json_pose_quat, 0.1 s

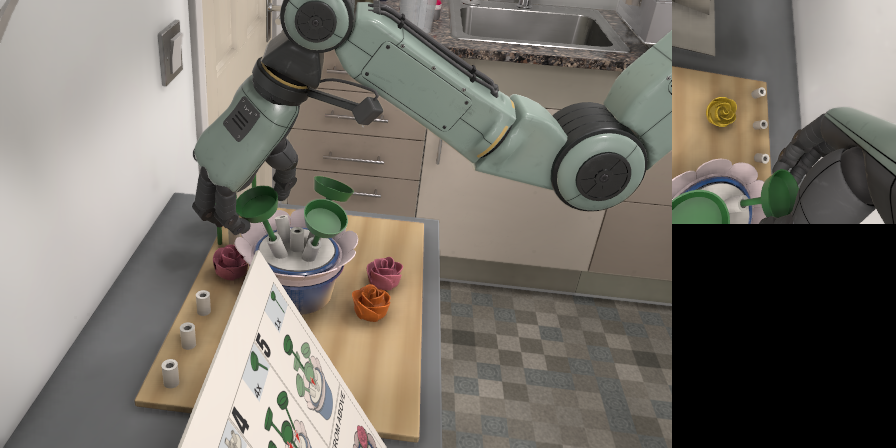R 680 179 177, 9 -49 -87, 57 74 -35, 45, tips 20 23 149, 30 85 150, 8 88 150, -13 52 68. Camera 359 838 603, 27 -81 -52, -94 -34 5
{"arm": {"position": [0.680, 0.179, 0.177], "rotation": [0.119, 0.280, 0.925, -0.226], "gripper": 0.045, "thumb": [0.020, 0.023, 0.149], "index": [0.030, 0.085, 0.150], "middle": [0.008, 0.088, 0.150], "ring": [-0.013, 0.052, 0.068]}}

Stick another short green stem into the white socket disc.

{"arm": {"position": [0.677, 0.175, 0.166], "gripper": 0.030, "thumb": [0.020, 0.034, 0.147], "index": [0.030, 0.081, 0.149], "middle": [0.008, 0.082, 0.148]}}
